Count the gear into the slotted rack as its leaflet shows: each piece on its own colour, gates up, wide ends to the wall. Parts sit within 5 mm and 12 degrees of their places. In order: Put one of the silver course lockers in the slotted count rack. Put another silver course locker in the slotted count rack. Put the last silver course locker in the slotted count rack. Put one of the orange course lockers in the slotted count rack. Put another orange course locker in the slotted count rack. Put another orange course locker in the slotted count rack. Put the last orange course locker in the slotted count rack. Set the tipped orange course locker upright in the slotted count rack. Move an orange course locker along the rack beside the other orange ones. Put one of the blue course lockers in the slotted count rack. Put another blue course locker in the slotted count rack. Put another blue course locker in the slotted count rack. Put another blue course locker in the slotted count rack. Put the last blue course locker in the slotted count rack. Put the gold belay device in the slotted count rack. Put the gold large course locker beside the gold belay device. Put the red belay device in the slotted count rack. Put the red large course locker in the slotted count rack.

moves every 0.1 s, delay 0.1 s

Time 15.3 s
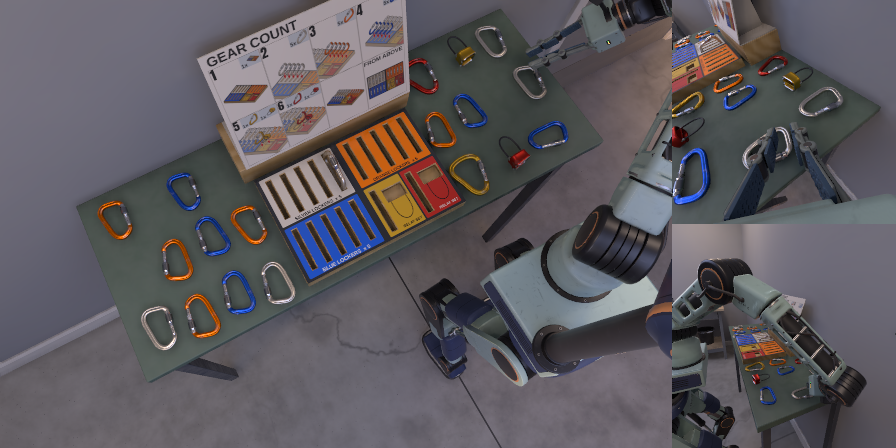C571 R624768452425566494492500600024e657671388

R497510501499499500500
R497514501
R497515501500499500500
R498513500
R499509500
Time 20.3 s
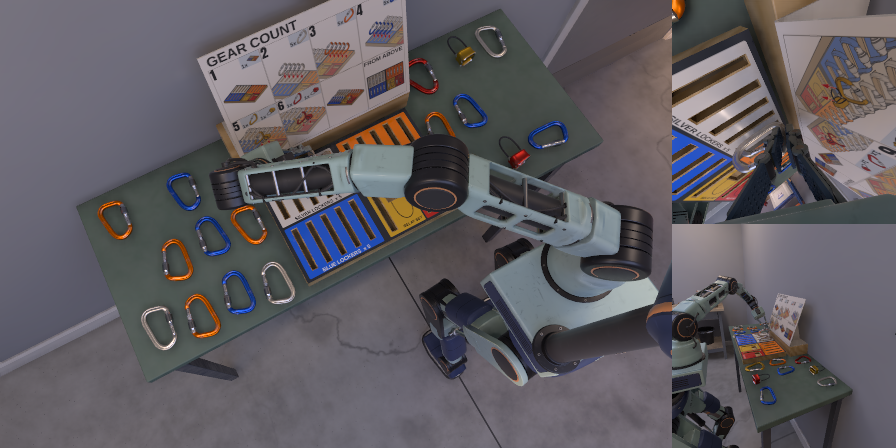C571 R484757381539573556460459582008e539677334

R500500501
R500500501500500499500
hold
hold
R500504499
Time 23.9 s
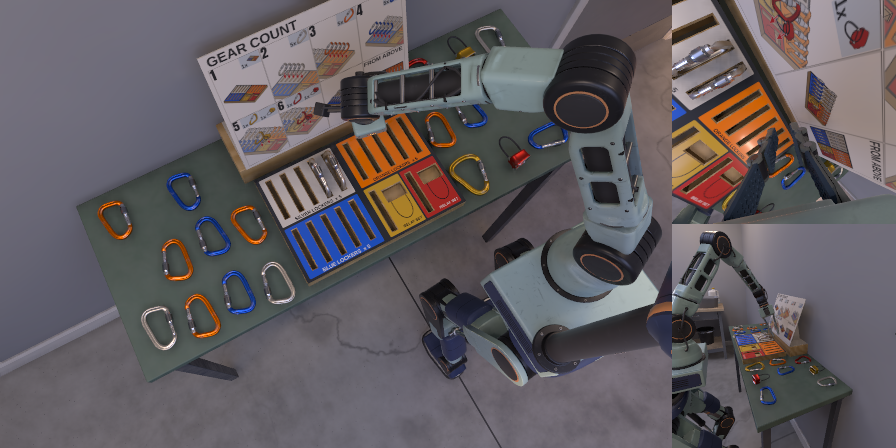C571 R523750401509592538475465590024e579638346

R558500530491501514500
R558500530491500514500
R558500530491500513500e539493504
R557500531492501513500e531497505
R555500531492501514500e529501511
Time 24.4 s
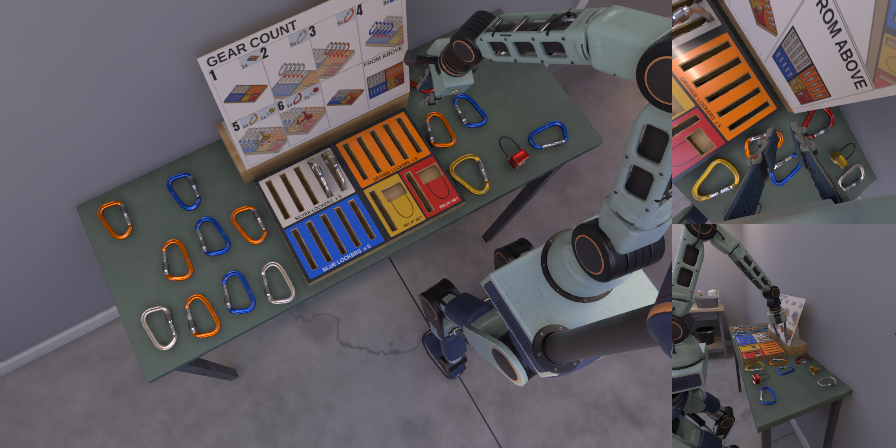C571 R554750417484596523484475596024e606629347

R554501530492500514500e532505520
R556501532492500514500
R554503535492500514500
R552504538492500514500
R549507541492500513500
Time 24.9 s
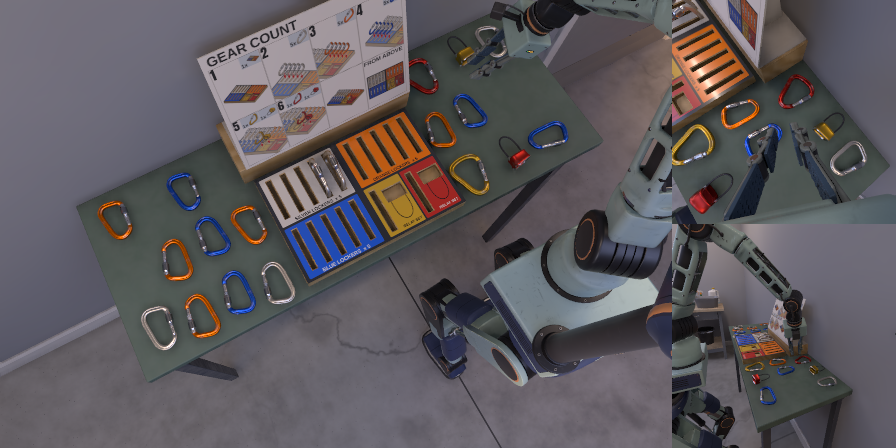C571 R584751436458591509491486599024e625633359

R547510545492501513500
R538514549493501513500
R530517554494501511500
R518521555496501509500
R505524552497501506500
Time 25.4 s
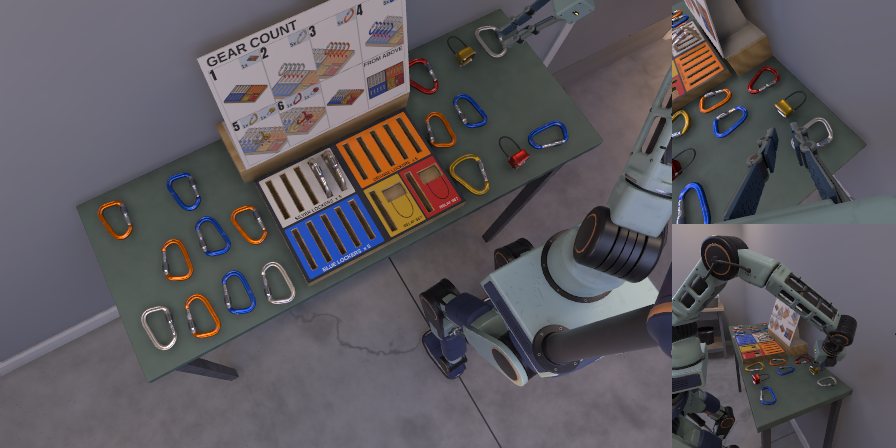C571 R606757462439579497493498600024e644658384

R494523544499501503500
R488520535500501501500
R488514524
R490509516
R494504509
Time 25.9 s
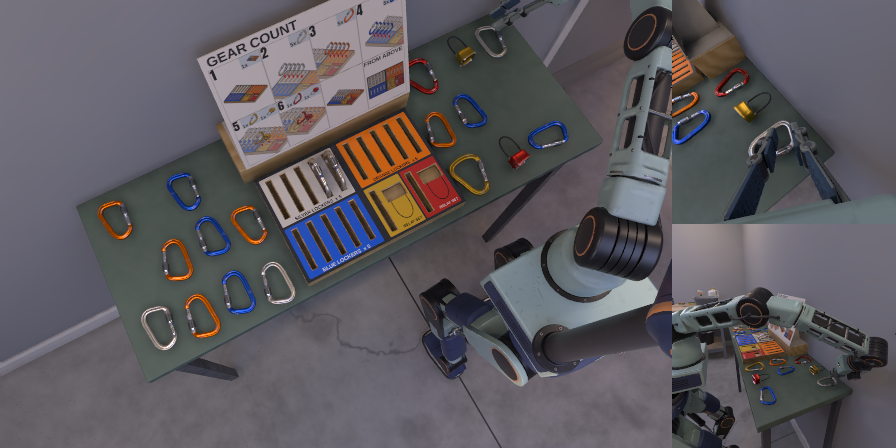C571 R603767481435576495493501600024e642688401

hold
hold
R499500500
hold
R499501500
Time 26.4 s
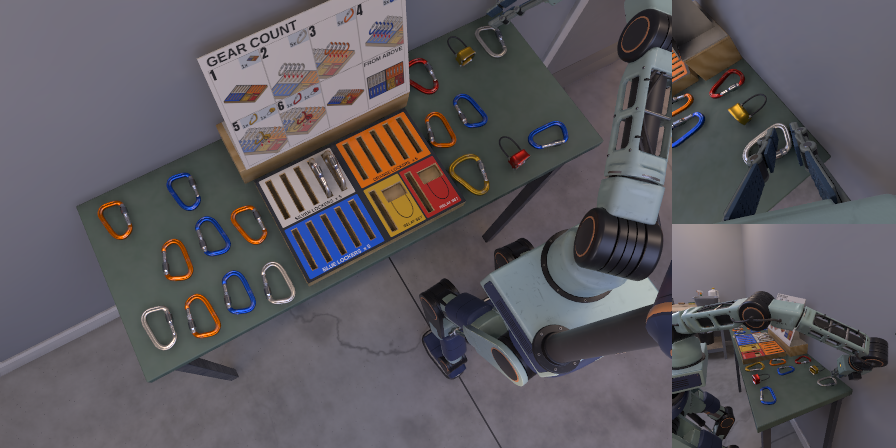C571 R602768483435576496494500600024e641691402

R498505501500499500500
R497509501
R497514501500499501500
R498515501
R499513501
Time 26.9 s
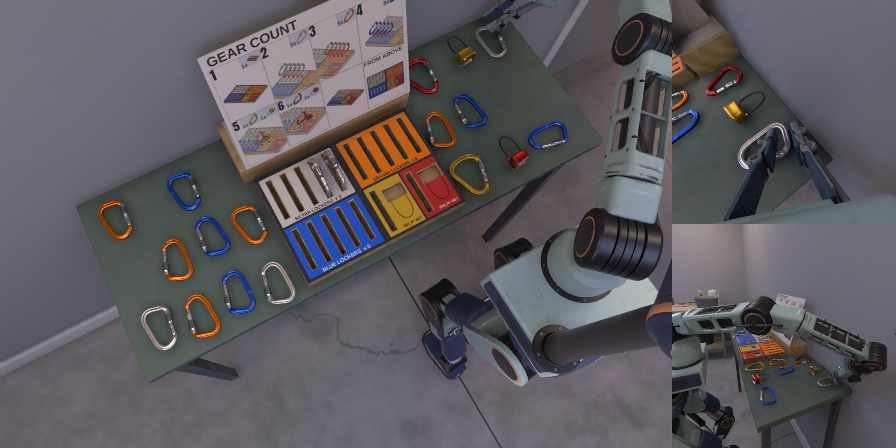C571 R601772483434575495492500600024e641694403

R499508501
R500504500
hold
hold
R500500500500500500476
hold
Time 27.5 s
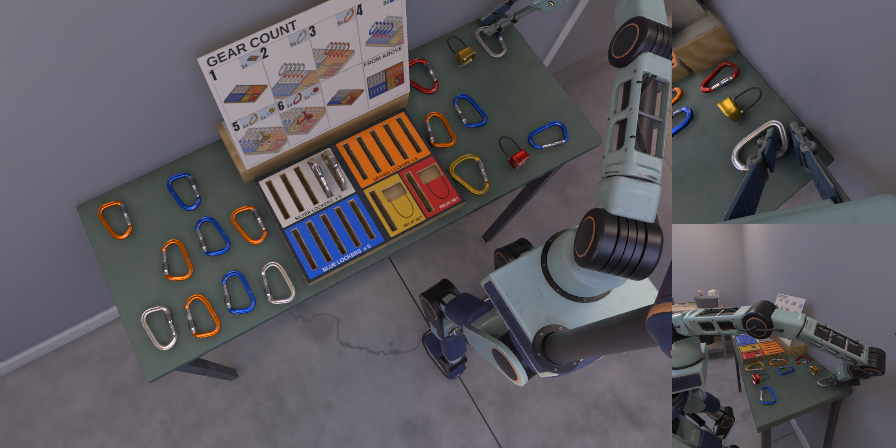C571 R601775483434575495492500600024e640697403

hold
hold
hold
hold
hold
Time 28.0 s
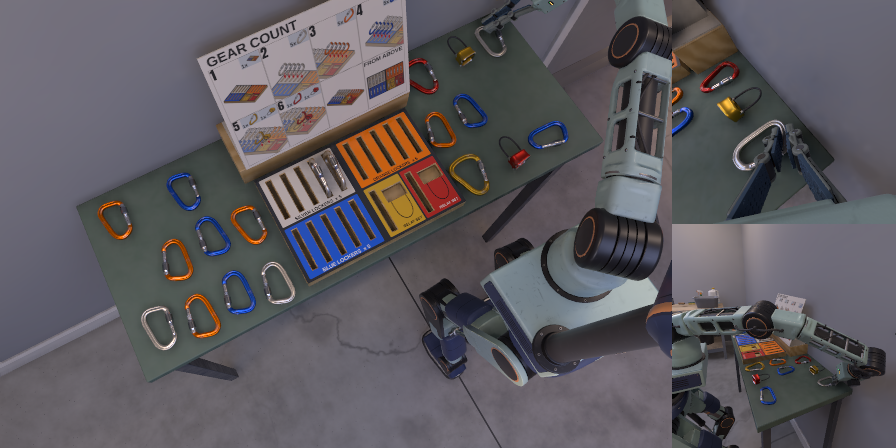C571 R601776483434575495492500600008e640697403

hold
R500494499
R499487498501500498500
R496479492504499492500
R493475483507499487500
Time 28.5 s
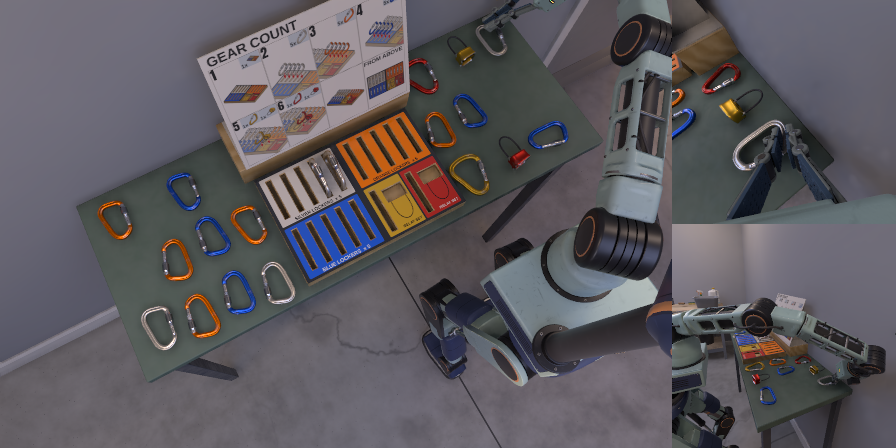C571 R601773483435576495492499600008e640694403

R490474475510500481500
R490478469512500477500
R488480465512499474500
R487482463513499472500
R487484463514500471500
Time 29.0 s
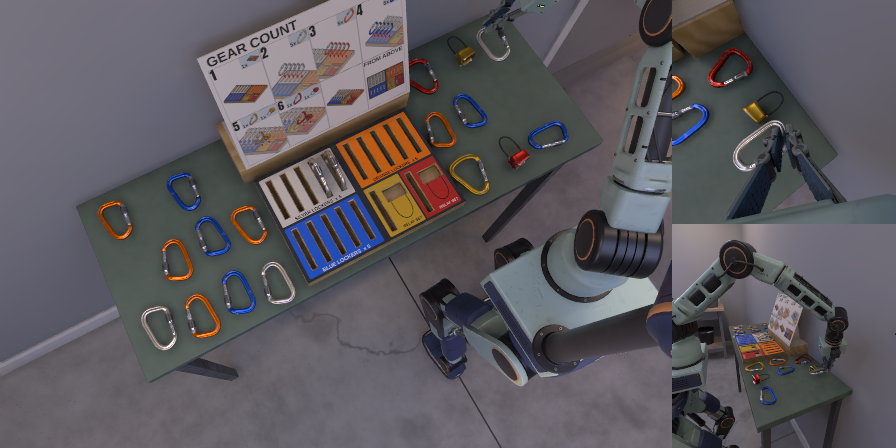C571 R596761469466593513489483598008e627654384

R487485462514500471500e443464448
R486485464513500471500e449476452
R486487466513500472500e454486458
R486488466514500473500e458492464
R487488467514500473500e459499470
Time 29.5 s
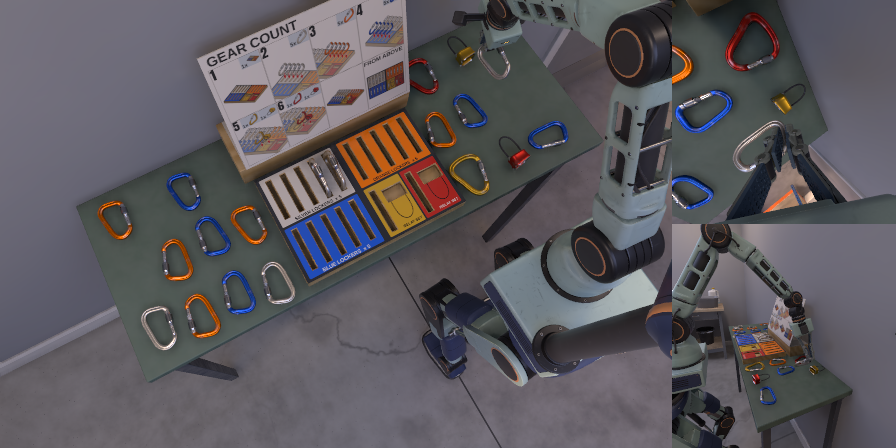C571 R588753449515591538475466591008e600635357

R489489472513501475500e462505478
R490491477511501479500e466508484
R493493484509501485500
R496496490505500491500
R499498494503500494500
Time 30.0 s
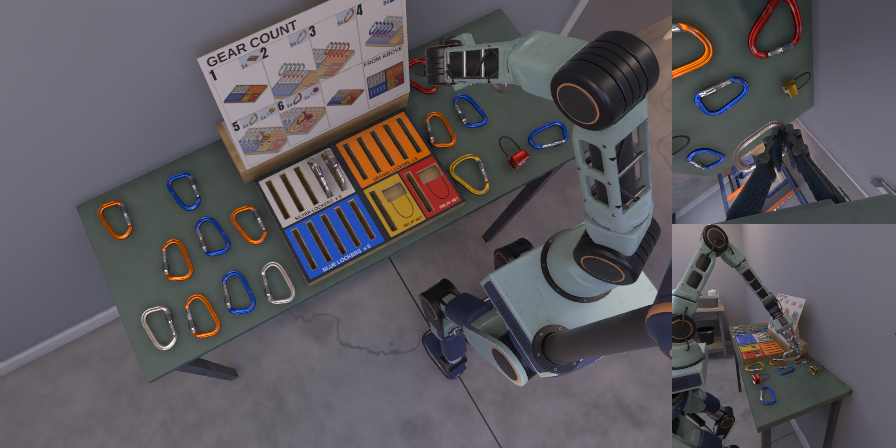C571 R582747435547568556460460583008e582636345

hold
hold
hold
R499500500 B500501500
B500503500
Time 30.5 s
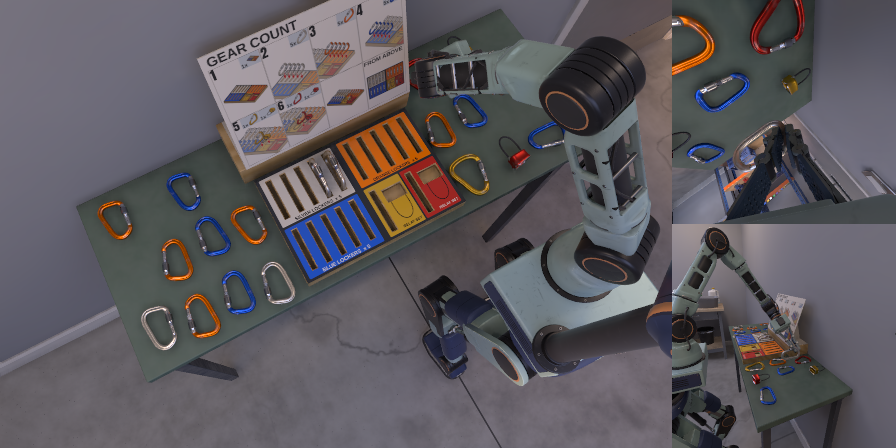C571 R582747433551564557458460582008e580637344

B500505500
B500508500
B500511500
B500514500
B500517500
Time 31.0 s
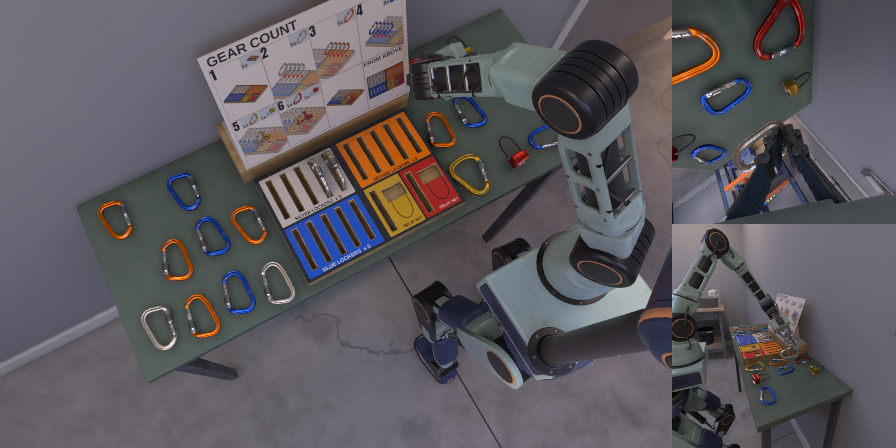C571 R579747432551564557458460582008e577637343

B500519499
B500521499
B500523500
B500526500
B500529500
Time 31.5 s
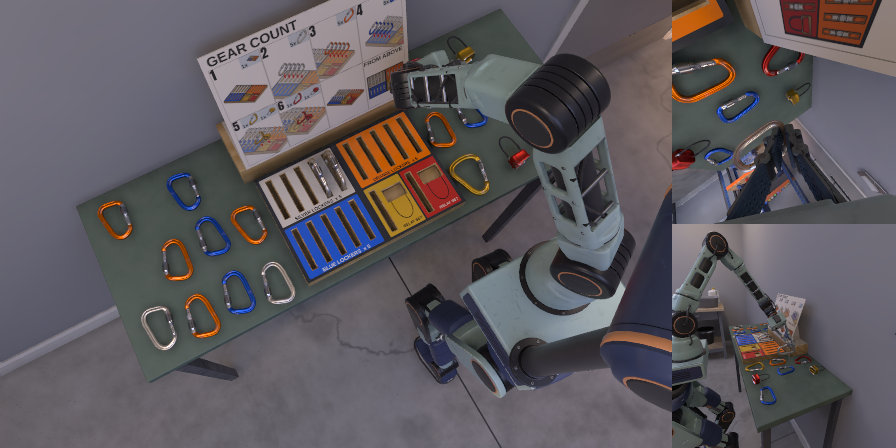C571 R569747427551564557459460582008e567637338

B500530500
B500531500
B500533499
B500535499
B500536500
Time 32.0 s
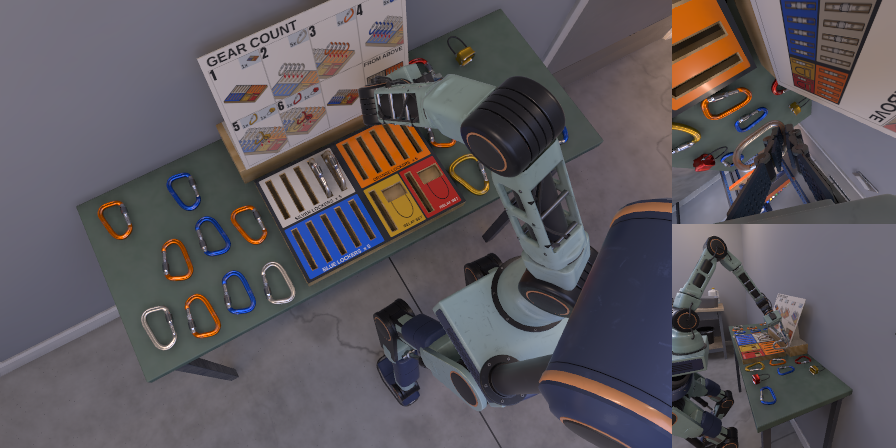C571 R554747419551564557459460582008e552637330

B500537500
B500538500
B500538499
B500539499
B500539500
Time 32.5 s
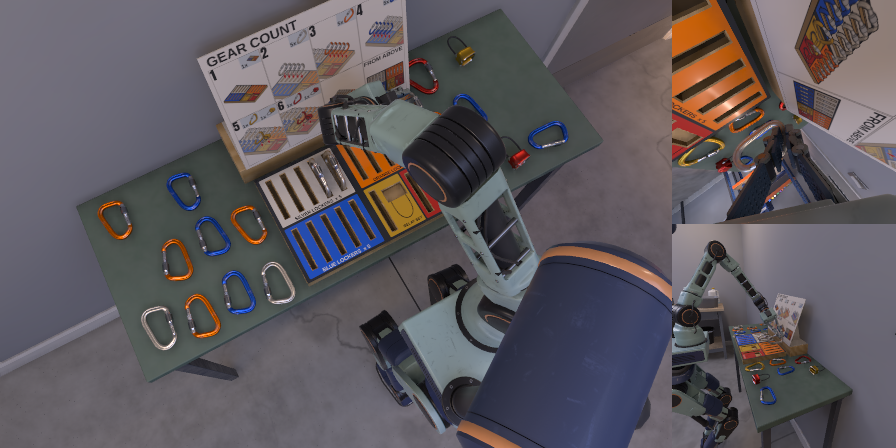C571 R536747409551564557459460582008e534637320

B500539500
B500540500
B500539499
B500538499
B500537500
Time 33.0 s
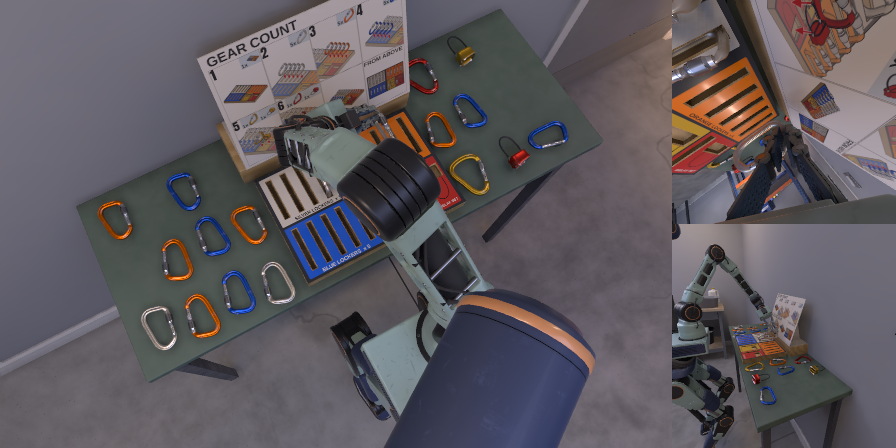C571 R517747399551564557459460582008e515637310

B500536500
B500535500
B500534499
B500532499
B500531500
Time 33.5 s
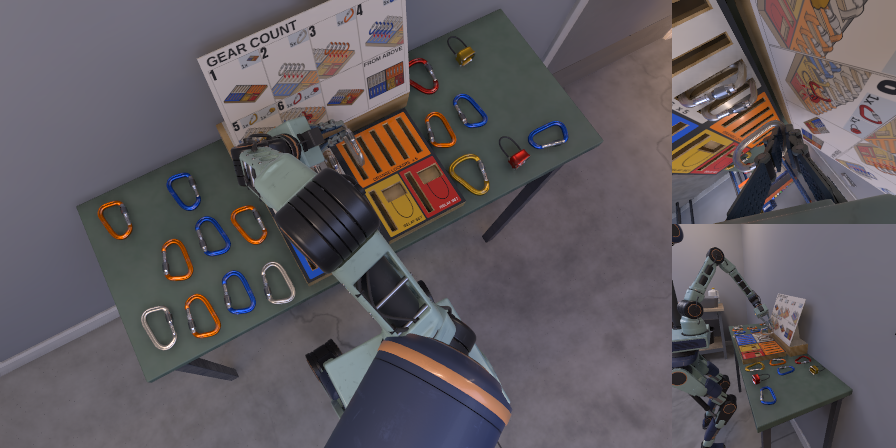C571 R500747390551564557459460582008e497637301

B500529500
B500527500
B500525500
B500523500
B500520500
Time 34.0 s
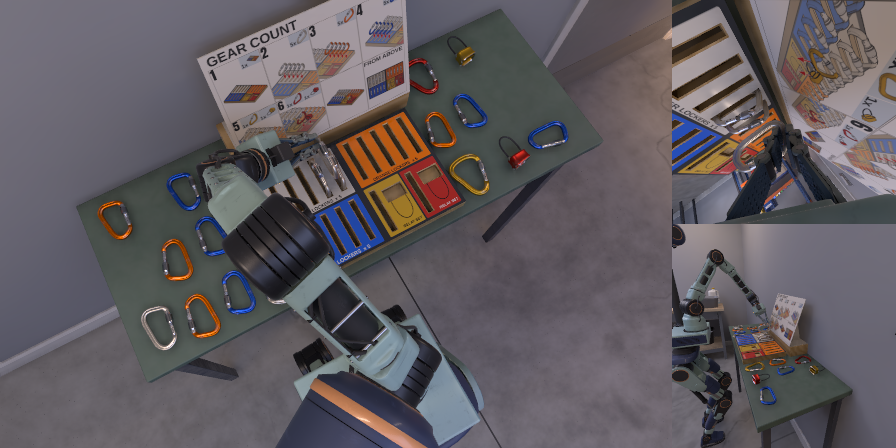C571 R486747382551564557459460582008e484637294

B500517499
B500515499
B500512500
B500510500
B500507500
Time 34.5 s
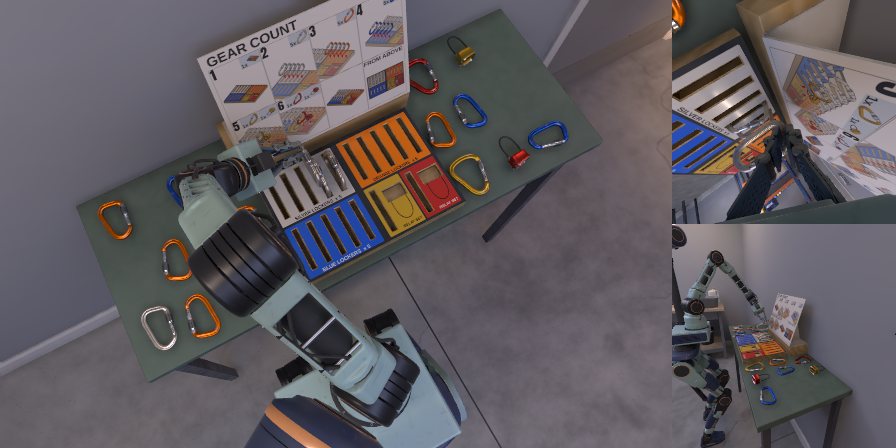C571 R478747378551564557459460582008e476637290

B500504500
hold
hold
hold
hold
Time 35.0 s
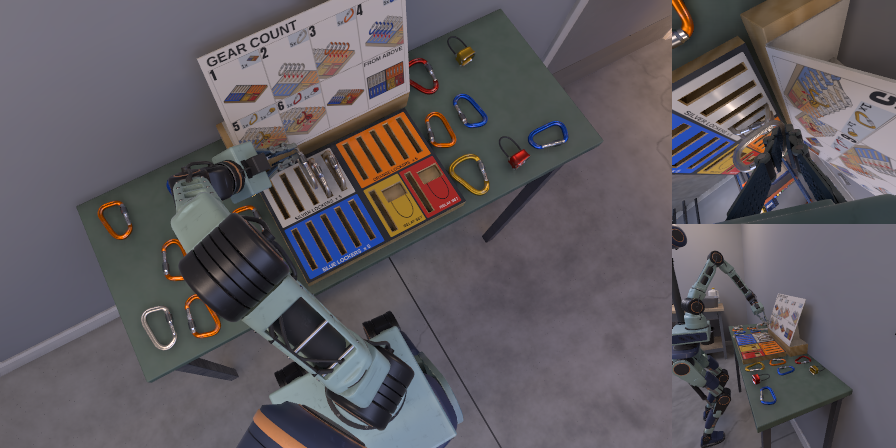C571 R477747377551564557459460582008e474637289

R500505500
R499511499
R498518499
R498521499
R498522499
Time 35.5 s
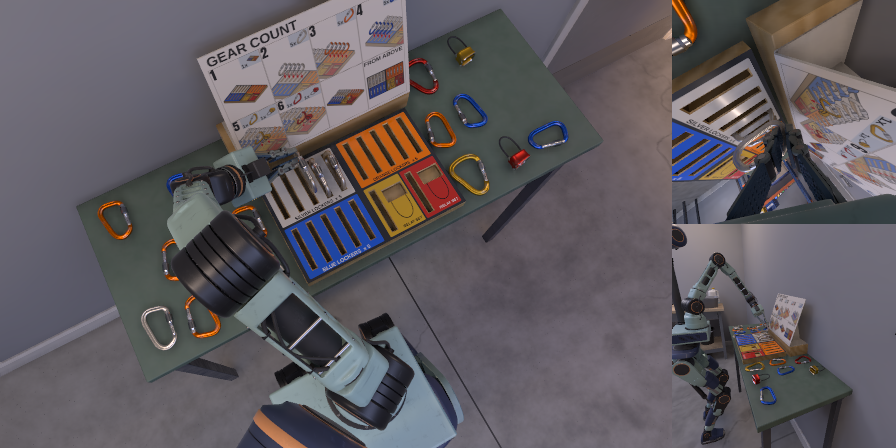C571 R476753377551564557459460582008e471640290

R498521499
R498518499
R499515500
R500513500
R501512500
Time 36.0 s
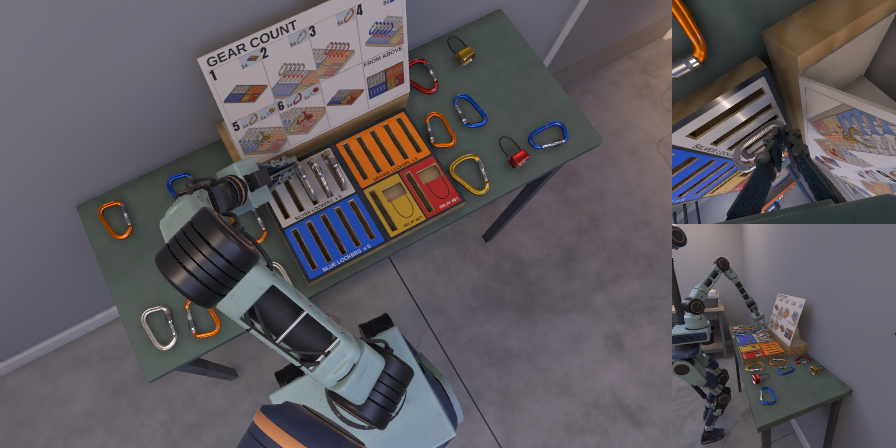C571 R475763377551564557459460582008e464646294

R500510500
R500507500
hold
R500501500
hold
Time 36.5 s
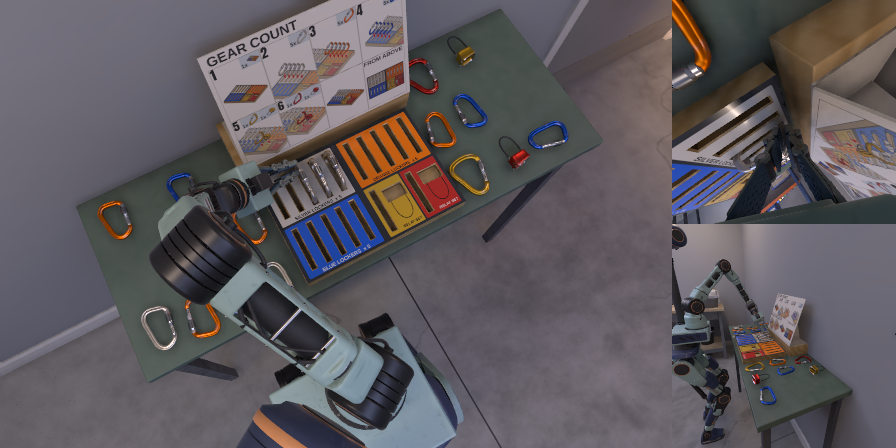C571 R476767377551564557459460582008e462648295

hold
R500500500500500501511
hold
hold
hold
R497498498
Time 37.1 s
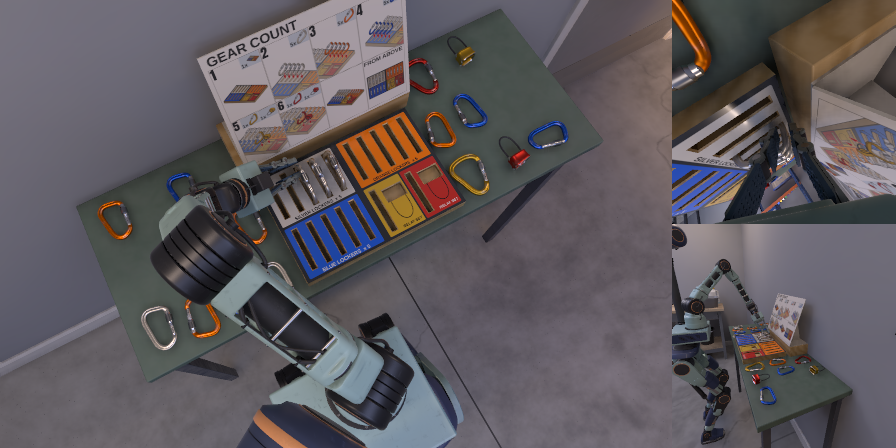C571 R476767377551565557459460582019e462648295

R492495495
R488492492500500499505
R487490490
R492489484501501501500
R502490476503504502500
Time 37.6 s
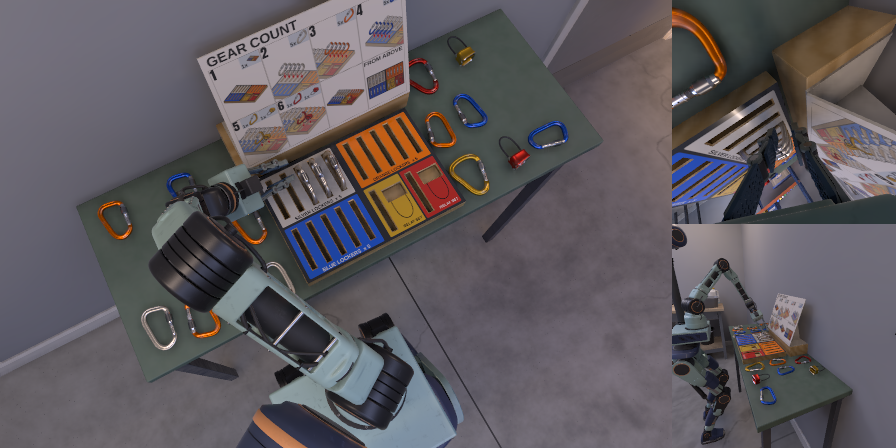C571 R471763373551564557459460582024e462646293

R509493468509511504500
R509495462517520509500
R505497462523526512500
R503498465526529512500
R500500468526530512500
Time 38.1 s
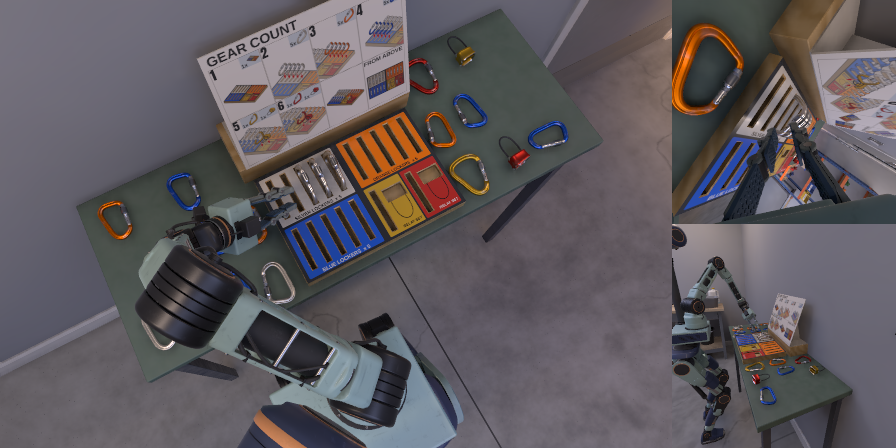C571 R474760354560557556493433574024e460644282

R498501470526530513500
R498502472527530513500
R498502473527530513500
R497502474526530514500
R496502475526530514500
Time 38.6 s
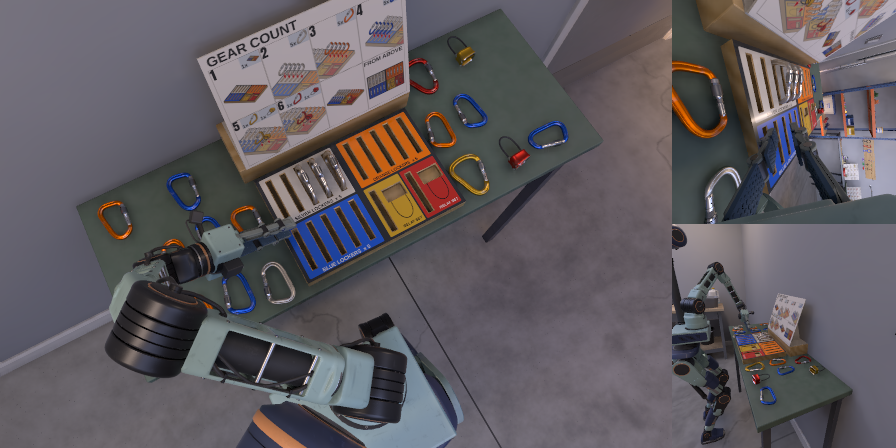C571 R473761338576548544543412522024e450651274

R496503475526529513500
R496503475526530514500
R495503474526530514500
R495503475526530514500
R495503475526529513500
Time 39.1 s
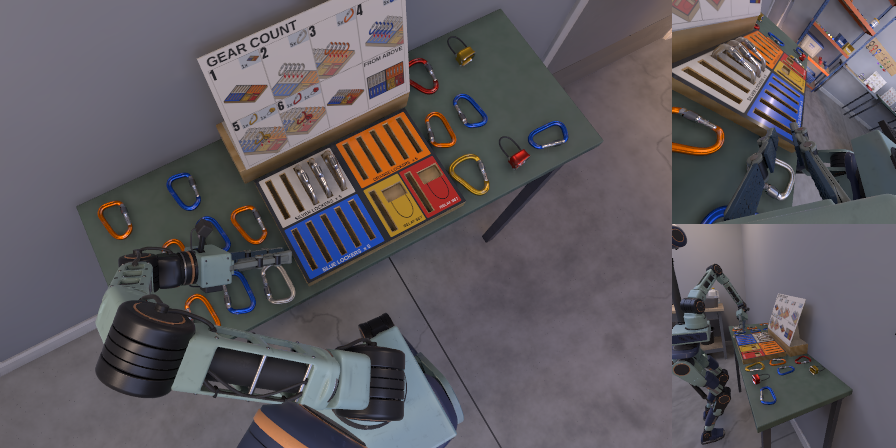C571 R470762324582552523556433452024e446655269

R496504475527530513500
R496505475526530514500
R495505477525528513500
R496506479523526512500
R496507482519522510500
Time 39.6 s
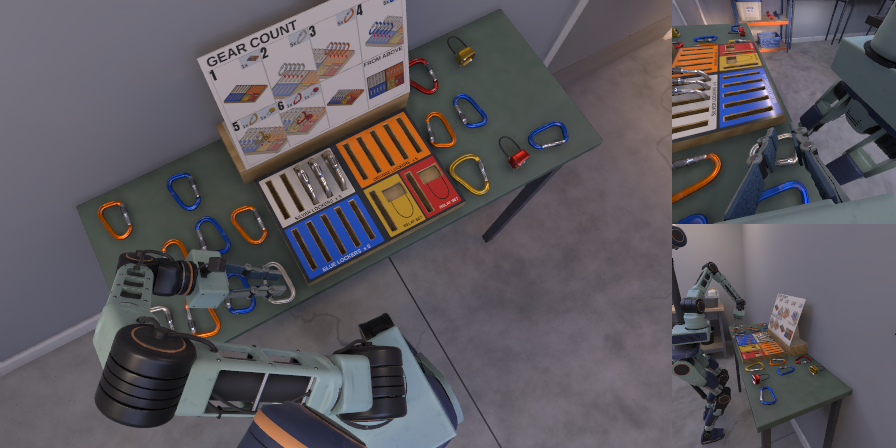C571 R467765311575565508527480406024e448652261

R497506487514515507500
R498506493508508504500
R500505497503504502500
hold
R500501500
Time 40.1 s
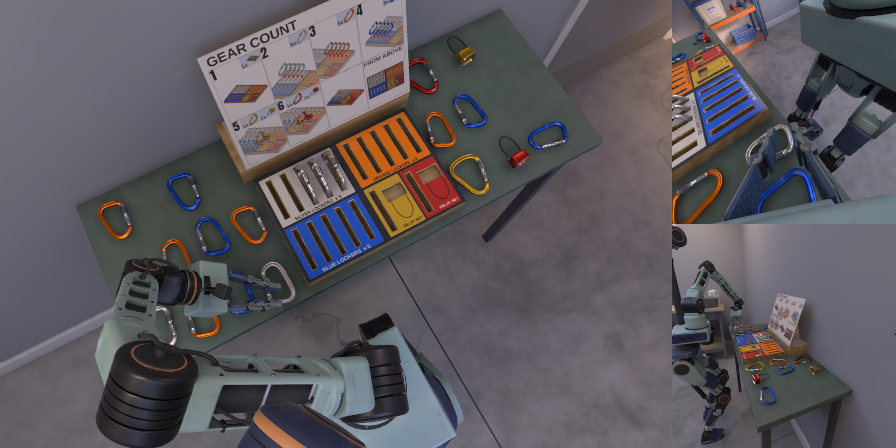C571 R466768306570571505507500400024e449651256

hold
hold
R501505499
R503510498500499500500
R503515498500498499500
R503517498
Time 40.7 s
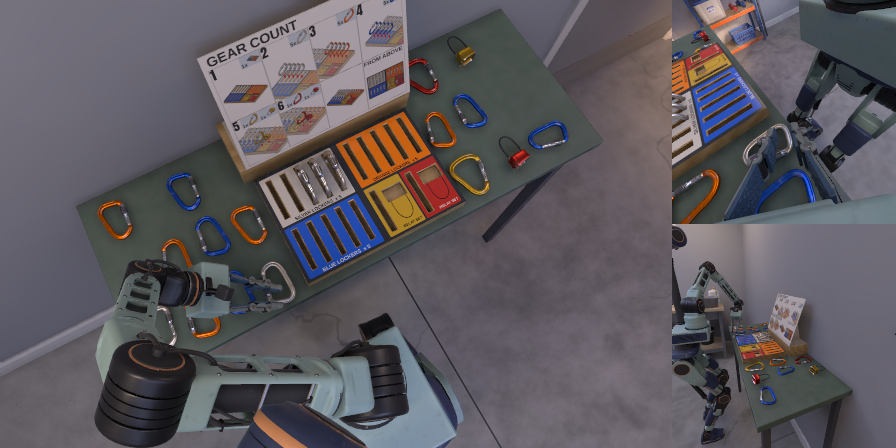C571 R467770305570571505508500400024e448652256

R502515499
R501509500
R500505500
hold
hold
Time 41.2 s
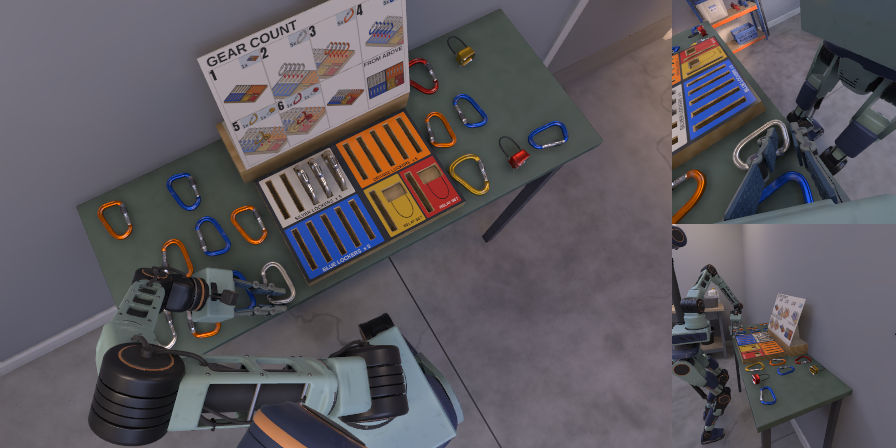C571 R468777305571570506509500400024e444656257

R500500500500500501476
hold
R500500500500500500500
R500500500
hold
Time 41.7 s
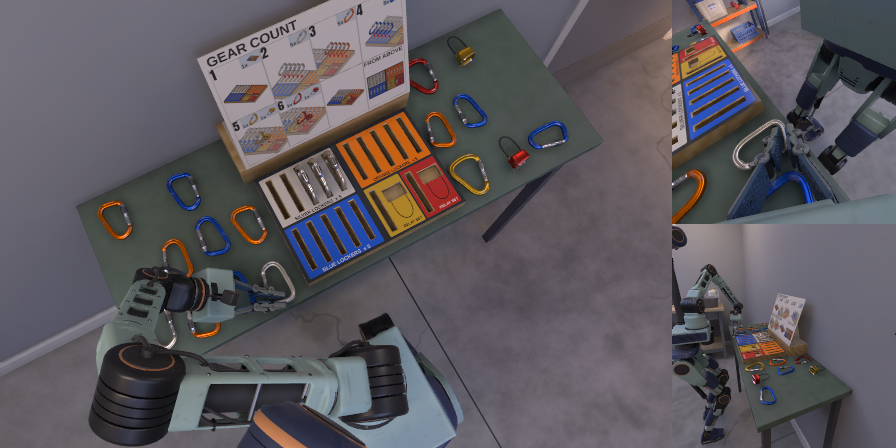C571 R468777305570571506509500400008e444656257

hold
hold
hold
R500493500
R500484501500499500500
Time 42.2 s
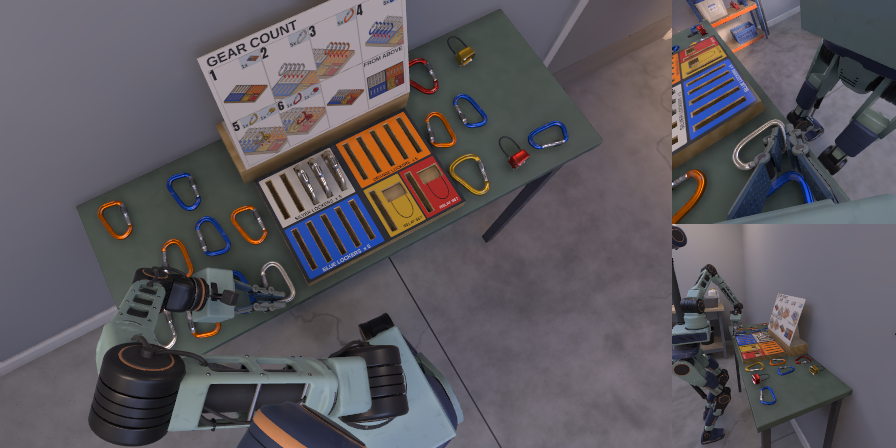C571 R468776305571571506509500400008e444656257

R500472504497496498500
R500462509493492496500
R500460517486484492500
R501464525480476488500
R499472531476471485500
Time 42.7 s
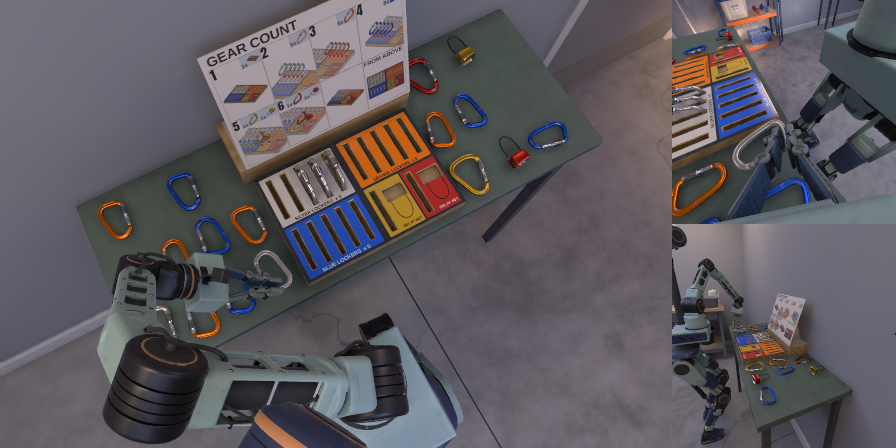C571 R468759310574567509527483405008e452647258

R500480532475470485500
R500487533475469485500
R501491532475469486500
R500494532475469486500
R500496532475469486500
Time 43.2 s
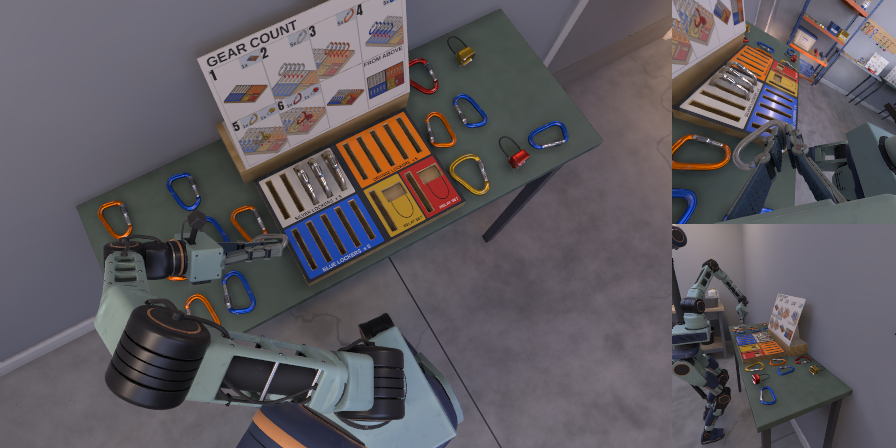C571 R468750328580554526559435452008e452648266

R500498532475469486500
R500500532475470486500
R499500531474470486500
R499501531474469487500
R500501531475469487500
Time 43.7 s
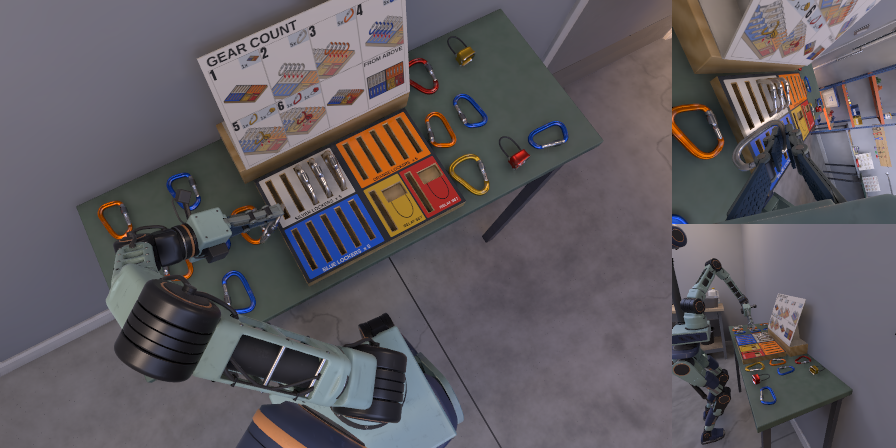C571 R468749346573551546545414523008e455646273

R500502531475469486500
R499503531475470486500
R499504531474470487500
R500506530475471487500
R500508528477472488500
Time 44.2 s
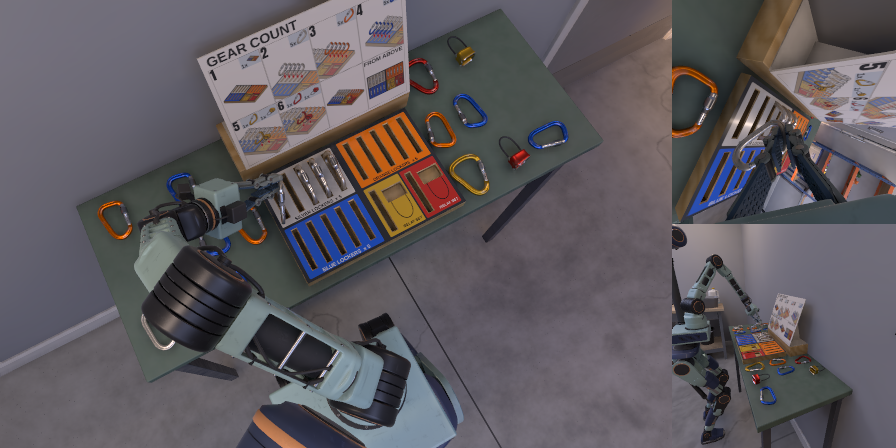C571 R468751363556560557495434575008e463641281

R499509523481476490500
R499511517485482492500
R500511510491489495500
R500510504496495498500
R500506501
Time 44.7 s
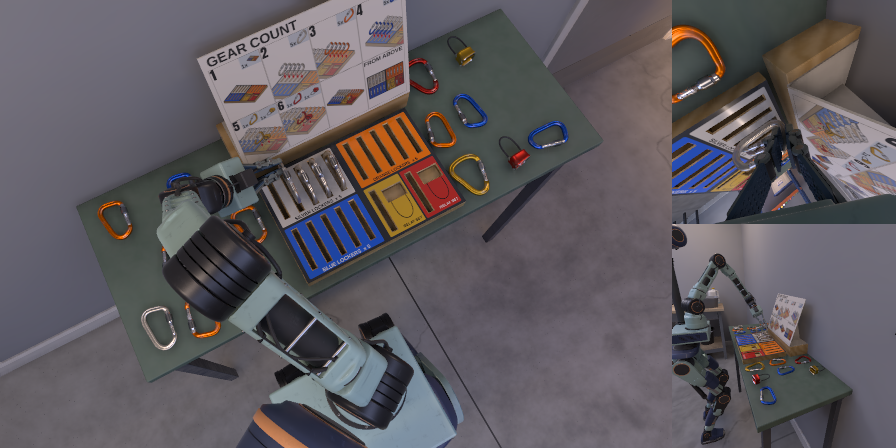C571 R468757373546568557459460582008e469641289

hold
hold
hold
R500504499500500501500
R500509498
R500511499501500501500
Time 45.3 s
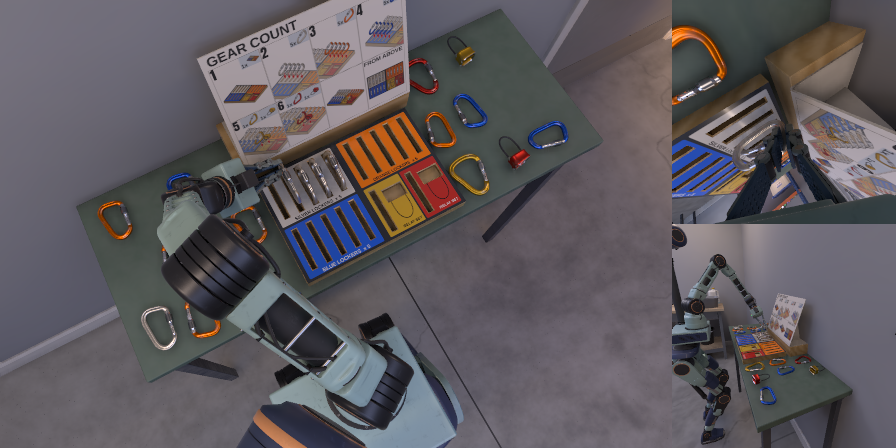C571 R468758373545569557459460582008e468641290

R500512500
R501512500
R500511500
R500510500
R500507500
